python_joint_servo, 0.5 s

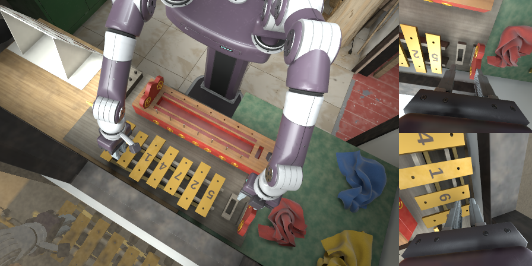R joints -14 61 6 59 -6 41 107, 645 -59 917, 26 0 -97, 97 1 26, 21. L joints 22 46 13 68 7 42 -27, 571 380 952, 19 -1 -98, 0 100 -1, 45. Torso joints 728. Base. Camera 716 249 1675, -33 -14 -93, -50 87 5
right.servo_j([-0.241, 1.060, 0.097, 1.021, -0.098, 0.709, 1.864])
right.gripper.move(0.021)
left.servo_j([0.392, 0.802, 0.235, 1.194, 0.126, 0.741, -0.477])
left.gripper.move(0.045)
torso.move(0.728)
base.move(0.000, 0.000, 0.000)

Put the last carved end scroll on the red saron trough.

right.servo_j([-0.239, 1.104, 0.107, 0.996, -0.092, 0.670, 1.864])
left.servo_j([0.442, 0.984, 0.177, 1.006, 0.123, 0.799, -0.517])
